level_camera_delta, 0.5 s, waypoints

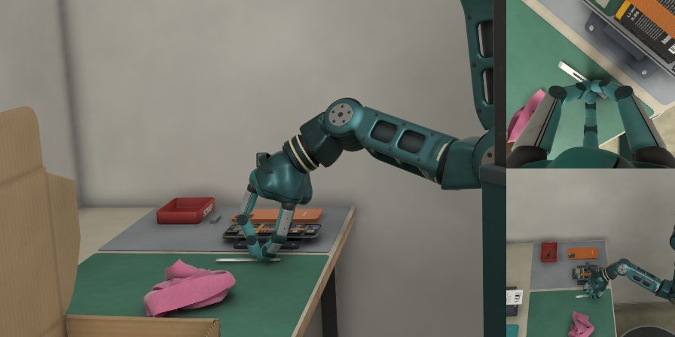R -11 378 1271, -34 94 5, 93 34 -14, 0, tips 0 -7 153, 7 4 152, -8 4 152. Base. Camera 395, -1 19 98, 100 6 0

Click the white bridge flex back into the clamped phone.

R499483500499500496500t500504498i496497498m504498498 B500500500
